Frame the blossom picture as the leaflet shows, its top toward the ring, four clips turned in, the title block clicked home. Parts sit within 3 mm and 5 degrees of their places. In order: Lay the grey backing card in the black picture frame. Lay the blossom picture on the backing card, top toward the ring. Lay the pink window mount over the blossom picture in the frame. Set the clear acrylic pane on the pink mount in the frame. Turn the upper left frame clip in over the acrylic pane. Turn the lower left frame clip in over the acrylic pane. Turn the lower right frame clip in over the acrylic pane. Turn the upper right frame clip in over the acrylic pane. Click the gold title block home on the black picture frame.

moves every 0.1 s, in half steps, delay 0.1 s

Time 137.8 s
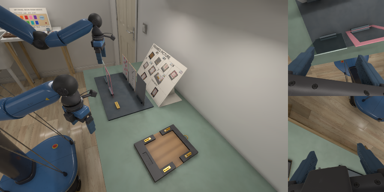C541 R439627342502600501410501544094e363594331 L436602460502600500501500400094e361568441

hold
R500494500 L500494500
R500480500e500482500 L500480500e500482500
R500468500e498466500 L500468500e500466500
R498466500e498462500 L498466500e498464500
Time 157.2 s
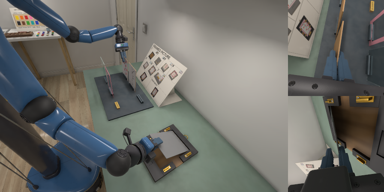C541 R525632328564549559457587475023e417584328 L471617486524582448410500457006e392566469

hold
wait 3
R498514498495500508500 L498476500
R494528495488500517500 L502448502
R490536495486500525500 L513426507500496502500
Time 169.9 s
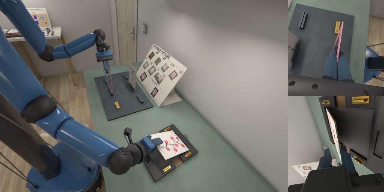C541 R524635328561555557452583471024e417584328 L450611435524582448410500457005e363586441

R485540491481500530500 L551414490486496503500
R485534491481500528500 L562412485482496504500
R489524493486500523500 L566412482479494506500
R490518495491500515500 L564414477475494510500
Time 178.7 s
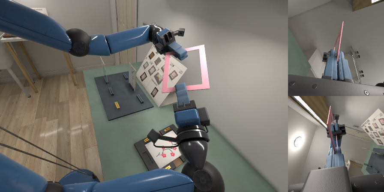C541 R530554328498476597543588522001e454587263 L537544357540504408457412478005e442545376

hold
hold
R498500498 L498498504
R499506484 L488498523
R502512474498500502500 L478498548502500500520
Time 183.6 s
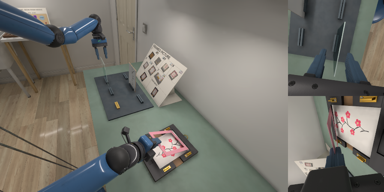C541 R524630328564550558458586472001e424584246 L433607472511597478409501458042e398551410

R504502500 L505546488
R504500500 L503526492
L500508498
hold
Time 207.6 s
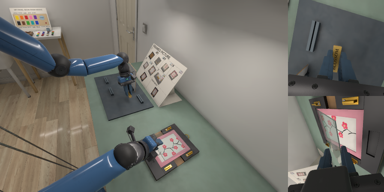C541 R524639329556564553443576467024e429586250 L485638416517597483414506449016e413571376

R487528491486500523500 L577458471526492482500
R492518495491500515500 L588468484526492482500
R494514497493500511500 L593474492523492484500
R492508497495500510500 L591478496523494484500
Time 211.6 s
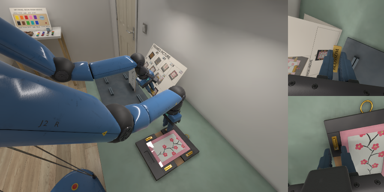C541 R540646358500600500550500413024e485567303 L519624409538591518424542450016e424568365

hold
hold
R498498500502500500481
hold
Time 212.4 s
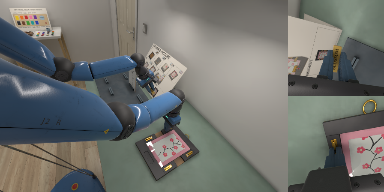C541 R540649358500600500550501413003e486566304 L519624409538591518424542450016e424568365

R500500500500584500500
R500500500500602500500
R500500500500606500500
R500500500500606500500
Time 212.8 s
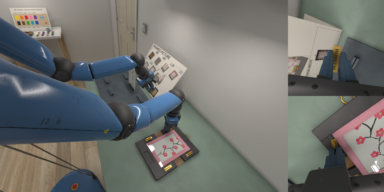C541 R540649358500600500499500400003e486566304 L519624409538591518424542450016e424568365

R500500500500606500500
R500500498500604500500
R500500498500598500516
R500500498500562500500
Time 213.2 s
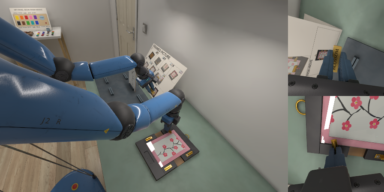C541 R540649358500600500427500431003e486566304 L519624409538591518424542450016e424568365

hold
hold
R500496500
R500480500500490500500
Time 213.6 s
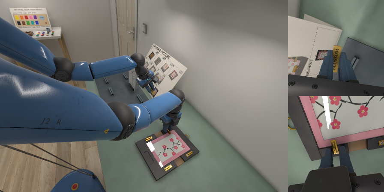C541 R540649358500600500412500453019e486566304 L519624409538591518424542450016e424568365

R498466500500476500500
R498476500500448500500
R498492500500422500500
R500498502500410500500
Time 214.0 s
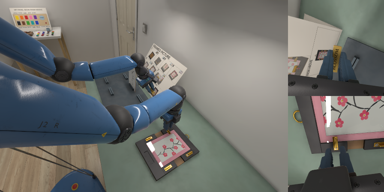C541 R540645358500600500423500436019e485568302 L519624409538591518424542450016e424568365

R502500500500408500500
R502500500500408500500
R496500498500414500500
R483498490500434500500
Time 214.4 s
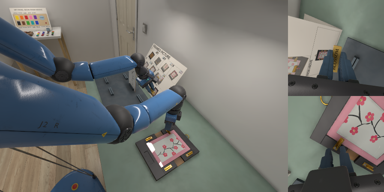C541 R540645358500600500481500402019e485567302 L519624409538591518424542450016e424568365

R468498481500456500500
R450500472500468500500
R439500465500470500500
R433500462498470500500
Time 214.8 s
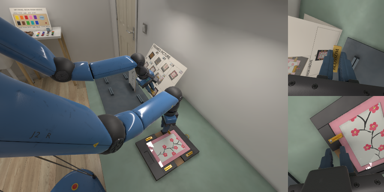C541 R534644354500600501521501402019e478574297 L519624409538591518424542450016e424568365

R435500462498470500500
R444500469500470502500
R460500478500472502500
R479502488500484500500
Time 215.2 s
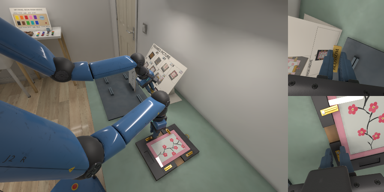C541 R520644346500600501543500410019e467582287 L519624409538591518424542450016e424568365

R494502495500494500500
hold
hold
R500508500
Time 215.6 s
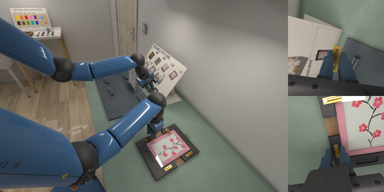C541 R518645345500600500550500413019e464583285 L519624409538591518424542450016e424568365

R500518500
R500522500
R500520498
hold
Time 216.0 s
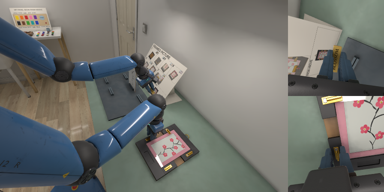C541 R518648345500600500550500413019e465582285 L519624409538591518424542450016e424568365

hold
R500500500500500500481
hold
hold
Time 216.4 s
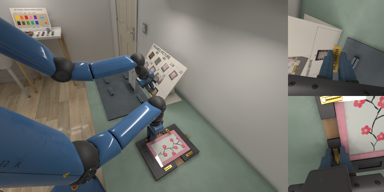C541 R518649345500600500550500413019e465582285 L519624409538591518424542450016e424568365

hold
R498500500500492500500
R500500500500456500500
R500500500500416500500
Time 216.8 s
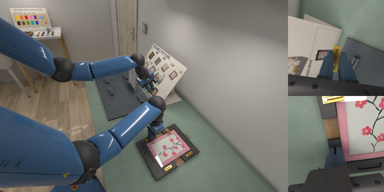C541 R518649345500600500556500417003e465582285 L519624409538591518424542450016e424568365

R500500500500398500500
R500500500500394500500
R500500500500394500500
R500500500500394500500
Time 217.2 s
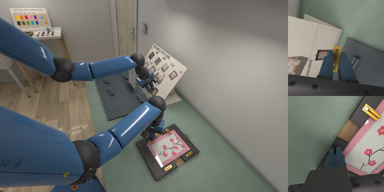C541 R518649345500600500598500479003e465582285 L519624409538591518424542450016e424568365

R500500500500394500500
R500500500500402500516
R500500500500440498500
hold
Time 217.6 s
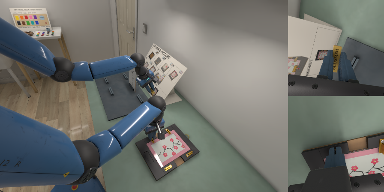C541 R518649345500600500587500550003e465582285 L519624409538591518424542450016e424568365

R500500500500496500500
hold
hold
R500496500500502500500
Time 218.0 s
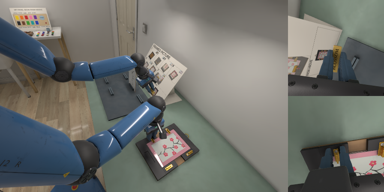C541 R518649345500600500585500553019e465582285 L519624409538591518424542450016e424568365

R500480500500510500500
R498466500500524500500
R498476498500556500500
R500492498500588500500
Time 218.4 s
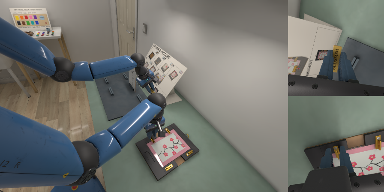C541 R518645345500600500591500540019e465583285 L519624409538591518424542450016e424568365

R500498500500602500500
R502500498500598500500
R510500483500576500500
R521500464500552500500
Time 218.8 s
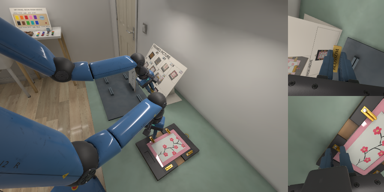C541 R518645344500600500596500470019e464583285 L519624409538591518424542450016e424568365

R531498442500540500500
R540498429500538500500
R543500421500538500500
R545500424500538500500
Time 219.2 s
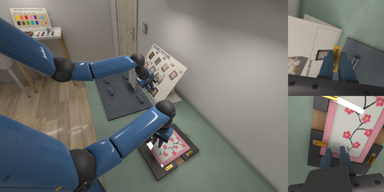C541 R526645331500600500581500442019e464584280 L519624409538591518424542450016e424568365

R543500423500538500500
R541500425500538500500
R533500439498538500500
R526500454498534500500
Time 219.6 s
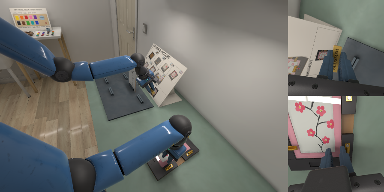C541 R535645314500600501561501421019e465584275 L519624409538591518424542450016e424568365

R514498475498520500500
R505498492500508500500
hold
hold
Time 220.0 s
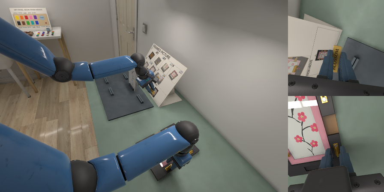C541 R538645310499600500549501413019e467584273 L519624409538591518424542450016e424568365

hold
hold
R502508502500496498500
R506516503500494498500
R504520502
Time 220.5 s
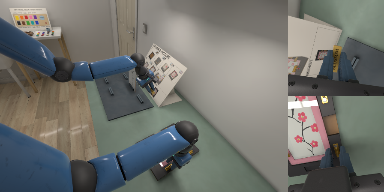C541 R538645310500600500551500414019e467584273 L519624409538591518424542450016e424568365

R502520500
R498512500
hold
hold
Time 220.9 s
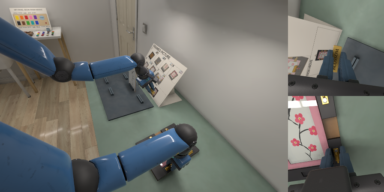C541 R538649310500600500552500415019e467584274 L519624409538591518424542450016e424568365

R500500500500500500481
hold
hold
hold
hold
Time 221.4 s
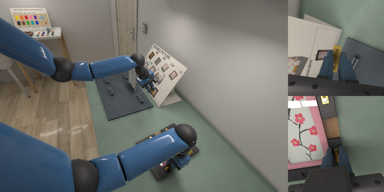C541 R538649310500600500552500415008e467584274 L519624409538591518424542450016e424568365

hold
R500498500500506500500
R500498500500544500500
R500498500500584500500
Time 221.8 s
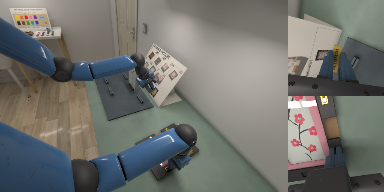C541 R538649310500600500550500414003e467584274 L519624409538591518424542450016e424568365

R500498500500602500500
R500498500500606500500
R500498500500606500500
R500498500500606500500
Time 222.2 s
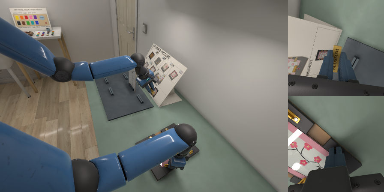C541 R538649311500600500482500402003e467584274 L519624409538591518424542450016e424568365

R500498500500606500500
R500498500500598500516
R498498500500560500500
R498498500500520500500
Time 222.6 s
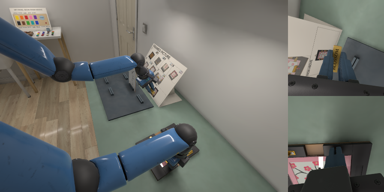C541 R538649311500600500418500443003e468584274 L519624409538591518424542450016e424568365

hold
R500498498
R500482498500490500500
R500468500500476500500
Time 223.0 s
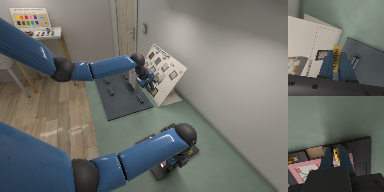C541 R538649310500600500413500451019e467584274 L519624409538591518424542450016e424568365

R498476500500448500500
R498492500500422500500
R500498500500412500500
R500498500500410500500
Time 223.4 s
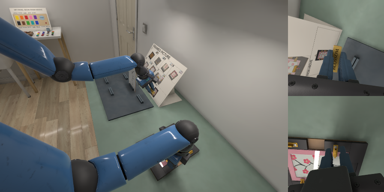C541 R538644310500600500437500422019e467584274 L519624409538591518424542450016e424568365

R500500500500408502500
R502500500500412502500
R515500509500434500500
R530500519500456498500
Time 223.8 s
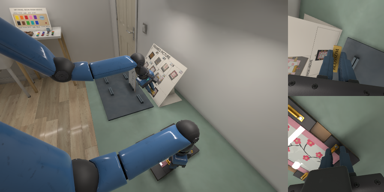C541 R539644311499600500500500400019e468584274 L519624409538591518424542450016e424568365

R548498530500466500500
R559498537500470500500
R567498540500470500500
R563500538500470500500
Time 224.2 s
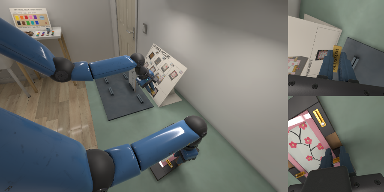C541 R548644317500600500529500404019e478580279 L519624409538591518424542450016e424568365

R552498531500470500500
R538498523500472498500
R519496512500482498500
hold
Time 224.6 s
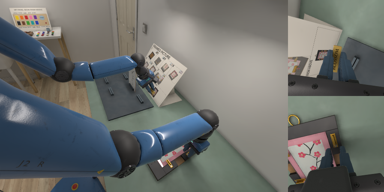C541 R560645324500600500550500413019e490571287 L519624409538591518424542450016e424568365

R500498500
hold
hold
R500520498
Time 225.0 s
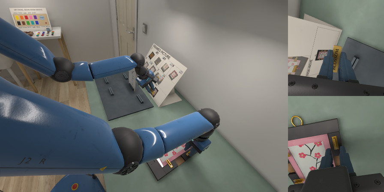C541 R561644324500600500552500415019e491570287 L519624409538591518424542450016e424568365

R500534498500502500481
R500524500
hold
hold
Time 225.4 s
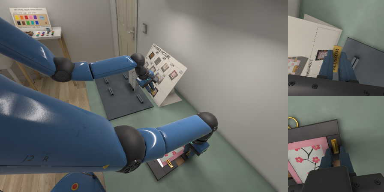C541 R561649324500600500552500414019e493569288 L519624409538591518424542450016e424568365

hold
hold
R500500500500492500500
R500500500500456500500
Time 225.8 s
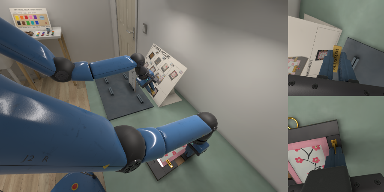C541 R561649324500600500552500414003e493569288 L519624409538591518424542450016e424568365

R500500500500416500500
R500500500500398500500
R500500500500394500500
R500500500500394500500
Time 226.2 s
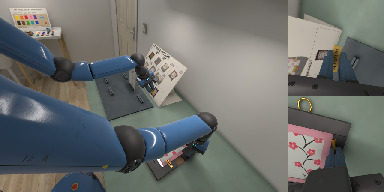C541 R561649324500600500588500452003e492569288 L519624409538591518424542450016e424568365

R500500500500394500500
R500500500500394500500
R500500500500402500516
R500500500500440500500
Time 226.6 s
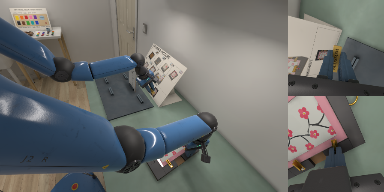C541 R561649324500600500595500530003e492570288 L519624409538591518424542450016e424568365

R500500500500480500500
hold
R500494500500500500500 L500500496498500500500
R502472498 L502498472494500503500
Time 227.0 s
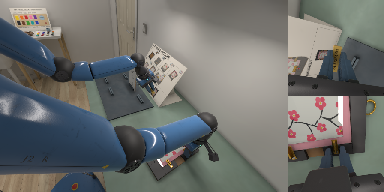C541 R561649324500600500584500555019e492570288 L519624409538591518424542450016e424568365

R508446497500500498500 L509496445489502509500
R521424490503500490500 L515494417485504513500
R536412481506500482500 L519492399479504514500
R550410474508500477500 L518492391479504516500
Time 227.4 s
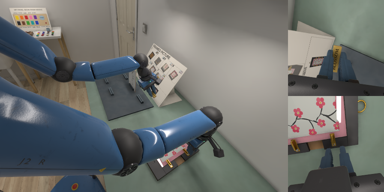C541 R563639323504600501584496555019e490571286 L521624398533594510422534448016e427566363

R559416467511500471500 L516492391479504516500
R565424464511500469500 L510498390479504516500
R565434464511500467500 L506502390481504512500
R555446471511500471500 L499508392485504511500
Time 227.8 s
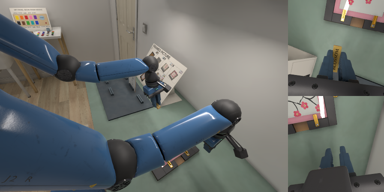C541 R575620317524597508581475554019e488574281 L524623374522597494417515446016e434561358

R540462475508500479500 L493516393487504509500
R523478486503500486500 L489524397489504507500
L483530398490502505500
L478538404492500503500
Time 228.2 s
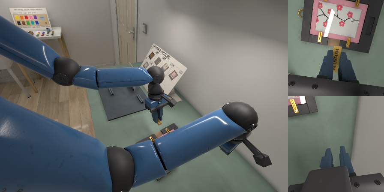C541 R585612311540591514575459552019e488575277 L524626350515598484415504448016e436561350

L474544407494500501500
L471552413496502500500
L471556423496500498500
L475556444496500500500
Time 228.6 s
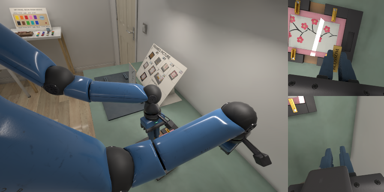C541 R585612312540591514575459552019e487575277 L518636330513597479415500448016e432565342

L483550466
R500500500 L491530485
hold
hold
